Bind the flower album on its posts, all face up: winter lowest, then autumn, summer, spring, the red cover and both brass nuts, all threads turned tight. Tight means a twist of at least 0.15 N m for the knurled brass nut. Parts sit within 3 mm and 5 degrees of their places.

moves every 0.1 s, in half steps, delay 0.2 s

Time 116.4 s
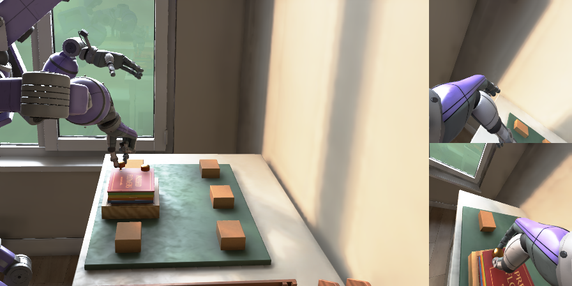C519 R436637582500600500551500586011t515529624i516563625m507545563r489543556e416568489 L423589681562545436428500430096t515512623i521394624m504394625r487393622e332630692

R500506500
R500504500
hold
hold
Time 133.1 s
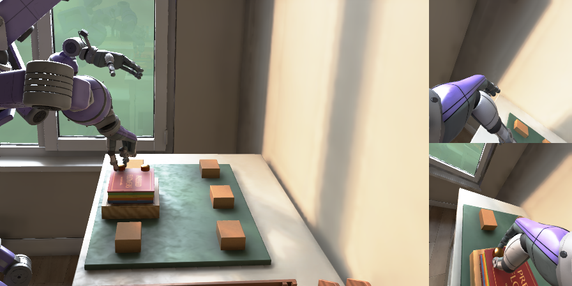C519 R436639582500600500553500585010t515529624i516564625m507544569r490540561e417564492 L423589681562545436428500430096t515512623i521394624m504394625r487393622e332630691

R500500500500606500500t502515496i502485495m500500497r500501497
R500500500500608500500t502516495i502484495m500500497r500501498
R500500500499608498500e546490615
R500500500497610499500t503515496m500501498r500501499
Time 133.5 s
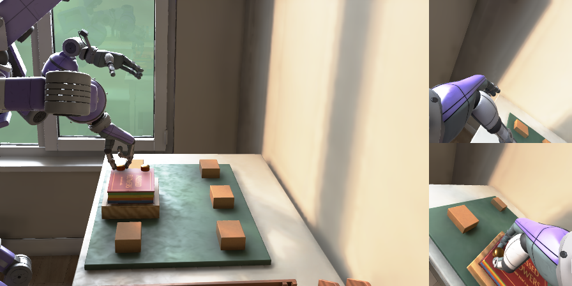C519 R436639582499600500595501531009t515530624i516564625m507544566r490541558e426569503 L423589681562545436428500430096t515512623i521394624m504394625r487393622e332630691

R500500500497608499500i502485495r500501499e523478605
R499500498498608501500e508454598
R499500498498606501500t502514496i501486496e497448587
R500500500498606501500e497476565
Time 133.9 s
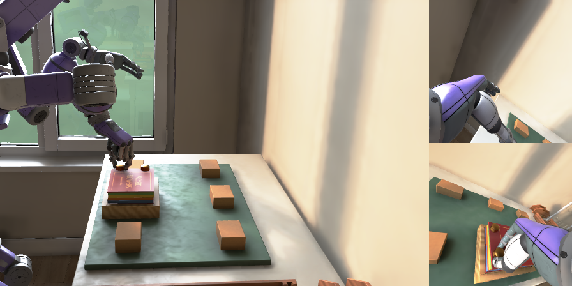C519 R436640582500600501588501453010t515530624i516564625m507545563r490543556e433567526 L424589681562545436428499430096t515512623i521394624m504394625r487393622e333630692

R500498500500610500500t501513496i501487496e497488548
R499500498500610500500i502487496e499498530
R500500500500608500500t501511497i502488497
R500500500500606500500i502489497e505518496
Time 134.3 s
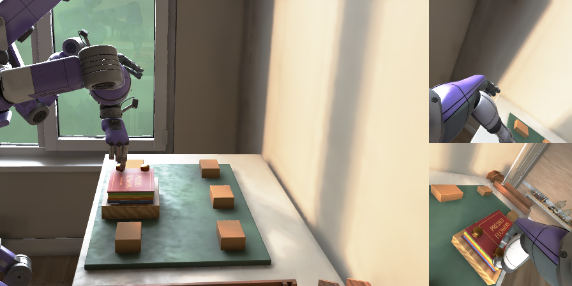C519 R436640582500600500527500404010t516530624i515564625m507545563r490543556e433561541 L424589681562545436428500430096t515512623i521394624m504394625r487393622e332630691

R500500500500606500500t501510497
R498500501500606500500
R498500501501608502500i501489497
R500500500500606500500
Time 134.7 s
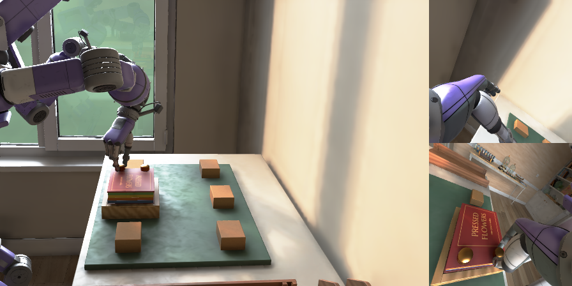C519 R436640582500600500450500413010t515530624i516565625m507545563r490543556e433564541 L423589681562545436428500430096t515512623i521394624m504394625r487393622e332630691

R500500500500606500500t501509498i501490497
R500500500500606500500t501505499i501493498
R500500500500608500500t501504500i501495499m500500501r500500501
R500500500502608499500t500505499i500494499m500500502r500500502e474492409
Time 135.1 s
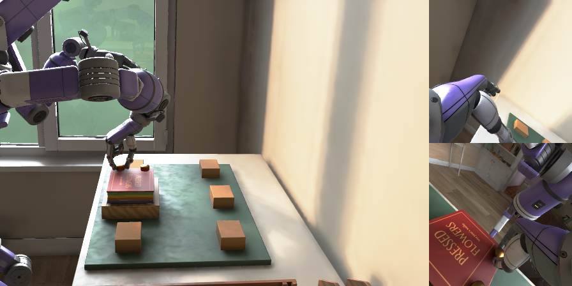C519 R436640582500600500403500476010t516530624i515564625m507545563r490543556e434567529 L423589681562545436428500430096t515512623i521394624m504394625r487393622e332630691

R502500499502608499500t501507498i501492498r500500501
R502500499500608500500t500508498i501490498m499500500
R502500499500606500500t500508498i501489497m500500499r500500499e460496419
R500500500502602499500t500510498i501488497e457502420
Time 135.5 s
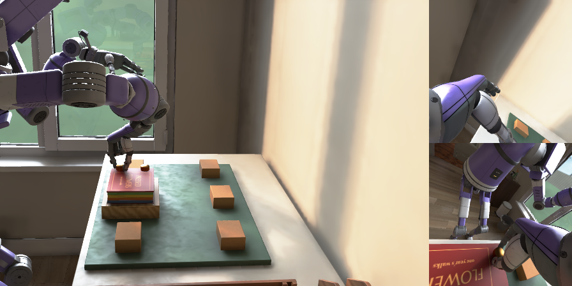C519 R436640582500600500416500554011t516530624i515565626m507545564r490543557e429566511 L423589681562545436428499430096t515512623i521394624m504394625r487393622e333630692

R502500499502594499500t500509498i501489497
R500500500502568499500t500504499i501495499
Rt500499500i501500500r500500501
R502500499500506500500t500499500i500501500
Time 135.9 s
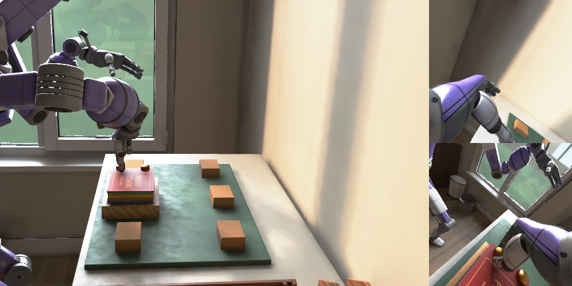C519 R436640582500600500475500597010t516530624i515565626m507545563r490543556e421564496 L423589681562545436428499430096t515512623i521394624m504394625r487393622e332630691

Rt500499500i500502500
Rt500498500i500502500
Rt500497500i500503500
Rt500498500
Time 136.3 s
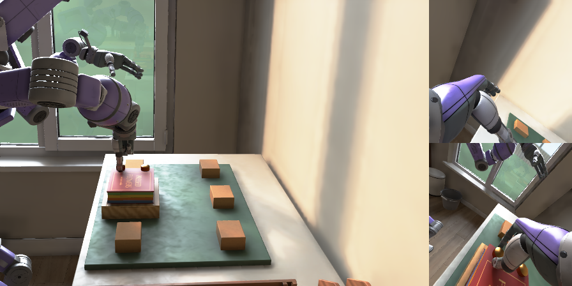C519 R436639582500600500488500599013t516528624i515567626m507545563r490543557e419562494 L423589681562545436428500430096t515512623i521394624m504394625r487393622e332630691

Rm499499504r500499502
Rt500499500m499499507r500499505
R500500500500498500500i500499500m500498507r500498506
R500502500500470500500m500500506r500498506e512538504
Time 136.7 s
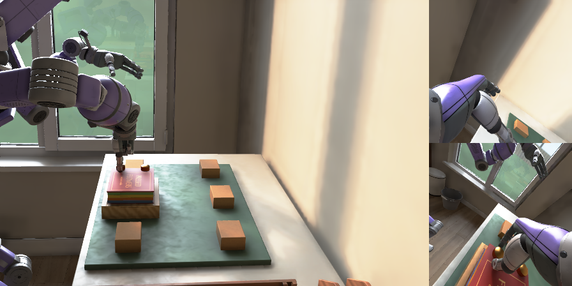C519 R436639582500600500488500599016t516526624i515570626m506544565r490542558e419562494 L423589681562545436428500430096t515512623i521394624m504394625r487393622e332630691

R500502500500428500500m500500505r500499504
R502502499500404500500m500500502
R501498502500394500500m500500502r500500501
R499498503500394500500t499500500r500500501
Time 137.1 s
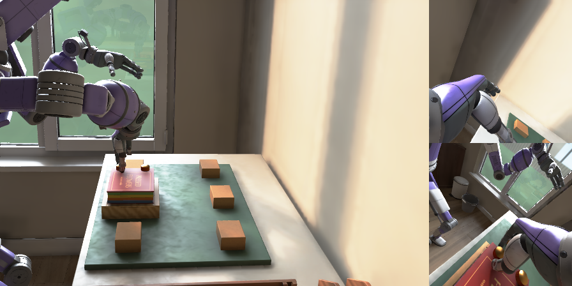C519 R436640582500600500454500589016t516525624i515569626m506543573r490540565e422568496 L423589681562545436428500430096t515512623i521394624m504394625r487393622e332630691

R498500501500394500500
R500500500500392500500
R501500502497392499500e526494595
R501502502497392499500e518482592
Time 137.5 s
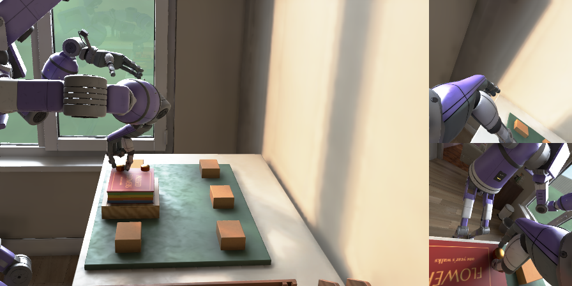C519 R436640582500600501405499530016t515525624i515569626m506543574r490540566e430573512 L423589681562545436428500430096t515512623i521394624m504394625r487393622e332630691

R500502500499390498500
R499500498499394498500
R502498499499394498500e502482555
R502500499499392498500e497470548
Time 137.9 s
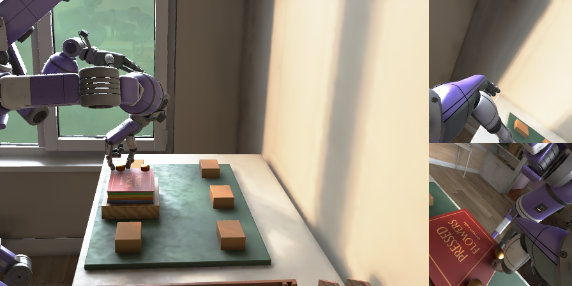C519 R436640582499600501412500452016t515525624i515569626m506543574r490540566e434571530 L423589681562545436428499430096t515512623i521394624m504394625r487393622e332630691

R501500502499390498500e493460543
R500500500499392498500e489452528
R500500500500394500500
R500500500500392500500e492470497
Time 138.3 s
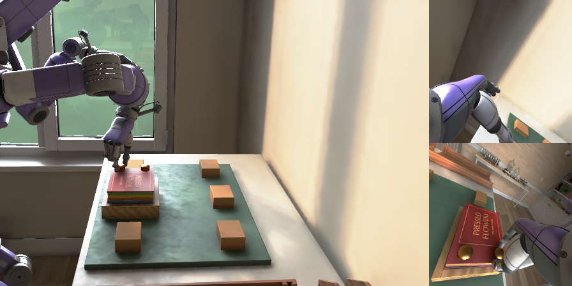C519 R436640582500600500474500403016t515525624i515569626m506543574r490540566e434566540 L423589681562545436428500430096t515512623i521394624m504394625r487393622e332630691

R500500500500394500500
R500500500500394500500
R500500500500394500500
R500500500500392500500
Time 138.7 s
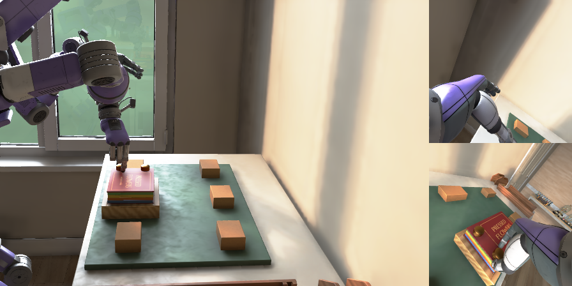C519 R436640582500600500551500414016t515525624i515569626m506543574r490540566e432559540 L423589681562545436428500430096t515512623i521394624m504394625r487393622e332630691

R500500500500394500500
R500498500500392500500
R498500501500392500500e478532376
R500500500503394501500e466560361
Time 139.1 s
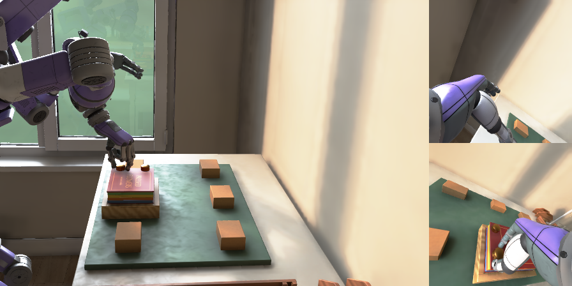C519 R436640582500600500597500477016t515525624i515569626m506543574r490540566e430556527 L423589681562545436428500430096t515512623i521394624m504394625r487393622e332630691

R501500497503394501500
R503500497502398499500
R502500499500404500500
R504500500500422500500
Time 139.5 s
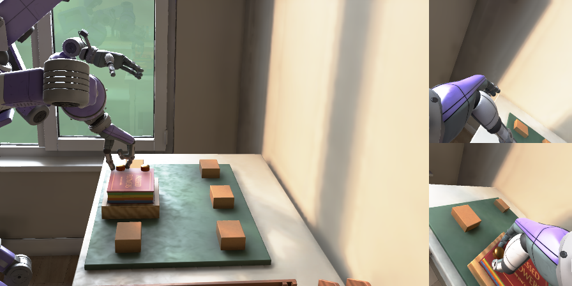C519 R436640582500600499584501554016t515525624i515569626m506543574r490540566e424563501 L424589681562545436428500430096t515512623i521394624m504394625r487393622e332630691

R505498502503456501500
R504500500503486501500
hold
hold
